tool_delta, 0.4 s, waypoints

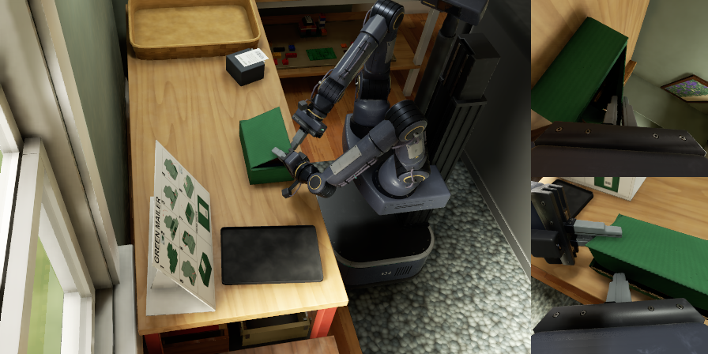R 180 1317 1272, -48 79 -39, -63 0 78, 0. L 121 1299 1221, -58 23 78, -43 -90 -6, 7. Base. Camera 2152, 5 76 65, 100 -6 0

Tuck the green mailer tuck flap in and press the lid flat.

R498504485500499500500 L501482500490499517493 B500500500
